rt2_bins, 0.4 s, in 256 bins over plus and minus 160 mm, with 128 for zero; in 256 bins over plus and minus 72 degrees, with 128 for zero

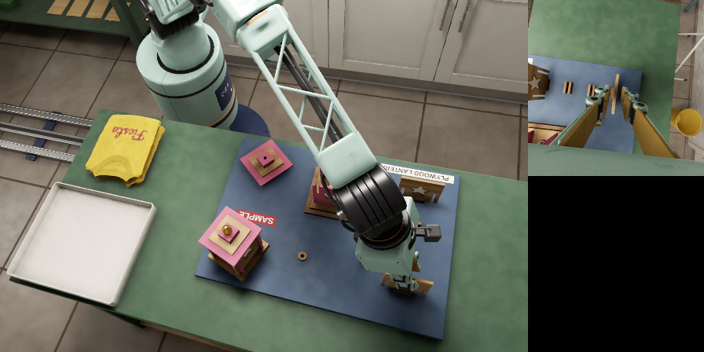R 830 -609 145, 32 1 -95, 1 -100 0, 26. Camera 733 -916 1103, -25 42 -87, 95 29 -13

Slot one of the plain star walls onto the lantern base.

0 129 128 104 127 128 128 217
